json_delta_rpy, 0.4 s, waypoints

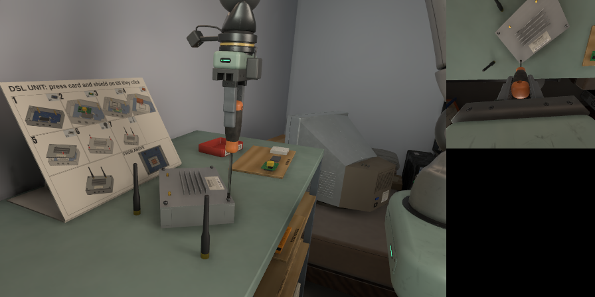R 445 128 219, 0 0 -100, 7 -100 0, 31. Base. Camera 228 651 322, 39 -88 -28, -91 -42 4

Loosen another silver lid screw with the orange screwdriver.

{"arm": {"position": {"x": 0.5, "y": -1.8, "z": -3.0}, "rotation": {"roll": 0.2, "pitch": -0.3, "yaw": 54.6}, "grip": 0.20}, "base": {"forward": 0.0, "left": -0.7, "turn_left": 0.0}}
